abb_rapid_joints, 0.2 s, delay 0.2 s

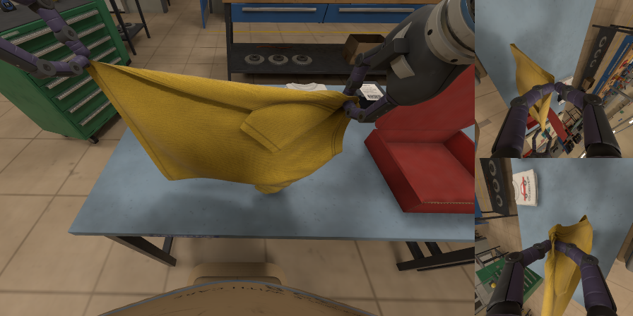R joints 156 28 -100 132 -75 21 15, 364 -186 307, 57 0 -82, -82 0 -57, 0, tips 0 -10 144, 0 7 143. L joints 158 50 -96 125 -74 29 -2, 364 218 375, 56 -30 -77, 82 9 56, 0, tips 0 8 144, 0 -5 144. Torso joints 423. Base. Head 0 52. Camera 102 1 485, 61 0 -79, 0 -100 0
T_ROB_R: MoveAbsJ [156.3,27.7,-100.3,132.3,-74.9,21.2,15.3], vmax, fine, tool0;
T_ROB_R: g_MoveTo 0.0;
T_ROB_R: Set_thumb [0.0,-9.7,144.0];
T_ROB_R: Set_index [0.0,6.7,143.3];
T_ROB_L: MoveAbsJ [158.3,49.8,-96.2,125.1,-74.0,28.9,-2.1], vmax, fine, tool0;
T_ROB_L: g_MoveTo 0.0;
T_ROB_L: Set_thumb [0.0,8.4,144.0];
T_ROB_L: Set_index [0.0,-5.5,143.7];
Set_torso [422.9];
Set_base [0.0,0.0,0.0];
Set_head [-0.1,52.0];

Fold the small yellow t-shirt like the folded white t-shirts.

T_ROB_R: MoveAbsJ [151.9,26.8,-103.1,128.8,-74.7,15.9,11.8], vmax, fine, tool0;
T_ROB_R: Set_thumb [0.0,8.9,133.6];
T_ROB_R: Set_index [0.0,-19.5,128.0];
T_ROB_L: MoveAbsJ [154.5,47.3,-98.4,121.9,-73.7,24.4,-5.5], vmax, fine, tool0;
T_ROB_L: Set_thumb [0.0,-10.5,133.3];
T_ROB_L: Set_index [0.0,21.2,127.3];
Set_base [0.3,0.0,0.0];
